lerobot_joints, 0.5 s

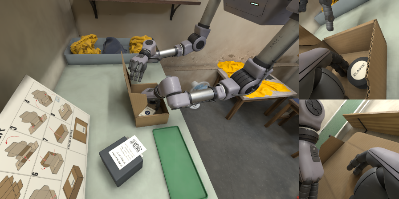R joints 3 -1 78 -102 53 89, 508 -28 134, 38 52 -77, 45 63 64, 84, tips 15 -3 124, 25 96 125, 5 97 125, -11 40 66, -27 37 60. L joints 4 -3 81 -150 65 117, 453 52 17, 1 -1 -100, -58 82 -1, 79, tips 16 1 124, 25 -93 125, 5 -93 125, -11 -40 66, -27 -38 60. Torso joints 531. Base. Camera 628 547 566, -23 -68 -70, -96 26 7
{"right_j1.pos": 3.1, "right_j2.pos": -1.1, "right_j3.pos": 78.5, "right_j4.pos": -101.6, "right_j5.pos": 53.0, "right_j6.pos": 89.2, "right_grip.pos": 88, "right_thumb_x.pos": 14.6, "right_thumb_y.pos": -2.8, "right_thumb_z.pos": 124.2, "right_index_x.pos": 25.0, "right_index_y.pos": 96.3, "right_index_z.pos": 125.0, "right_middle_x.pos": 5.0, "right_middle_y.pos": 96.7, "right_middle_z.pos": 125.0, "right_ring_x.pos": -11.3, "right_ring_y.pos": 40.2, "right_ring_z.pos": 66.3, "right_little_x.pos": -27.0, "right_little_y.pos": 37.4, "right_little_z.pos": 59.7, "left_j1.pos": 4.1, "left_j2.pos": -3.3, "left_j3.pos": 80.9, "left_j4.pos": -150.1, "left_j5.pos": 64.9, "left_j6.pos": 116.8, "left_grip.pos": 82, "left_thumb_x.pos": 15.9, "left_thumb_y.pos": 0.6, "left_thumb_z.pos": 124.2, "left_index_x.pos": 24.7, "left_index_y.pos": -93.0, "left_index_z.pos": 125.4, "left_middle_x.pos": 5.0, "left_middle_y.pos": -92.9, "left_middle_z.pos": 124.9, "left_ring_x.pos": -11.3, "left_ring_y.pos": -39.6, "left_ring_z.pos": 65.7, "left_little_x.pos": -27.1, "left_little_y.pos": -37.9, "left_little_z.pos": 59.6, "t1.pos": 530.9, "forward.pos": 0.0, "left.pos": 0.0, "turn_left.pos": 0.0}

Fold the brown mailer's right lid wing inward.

{"right_j1.pos": -5.7, "right_j2.pos": 6.7, "right_j3.pos": 90.5, "right_j4.pos": -104.3, "right_j5.pos": 56.4, "right_j6.pos": 97.3, "right_grip.pos": 88, "right_thumb_x.pos": 14.7, "right_thumb_y.pos": -2.7, "right_thumb_z.pos": 124.2, "right_index_x.pos": 25.1, "right_index_y.pos": 96.2, "right_index_z.pos": 125.0, "right_middle_x.pos": 5.0, "right_middle_y.pos": 98.1, "right_middle_z.pos": 125.0, "right_ring_x.pos": -11.2, "right_ring_y.pos": 40.0, "right_ring_z.pos": 67.0, "right_little_x.pos": -26.9, "right_little_y.pos": 37.2, "right_little_z.pos": 59.9, "left_j1.pos": 4.4, "left_j2.pos": -3.2, "left_j3.pos": 78.1, "left_j4.pos": -149.9, "left_j5.pos": 63.4, "left_j6.pos": 115.3, "left_grip.pos": 65, "left_thumb_x.pos": 9.9, "left_thumb_y.pos": -10.4, "left_thumb_z.pos": 124.2, "left_index_x.pos": 24.9, "left_index_y.pos": -93.2, "left_index_z.pos": 124.9, "left_middle_x.pos": 5.0, "left_middle_y.pos": -102.9, "left_middle_z.pos": 127.0, "left_ring_x.pos": -11.5, "left_ring_y.pos": -39.6, "left_ring_z.pos": 65.2, "left_little_x.pos": -27.2, "left_little_y.pos": -37.9, "left_little_z.pos": 59.0, "t1.pos": 529.6, "forward.pos": 0.0, "left.pos": 0.0, "turn_left.pos": 0.0}
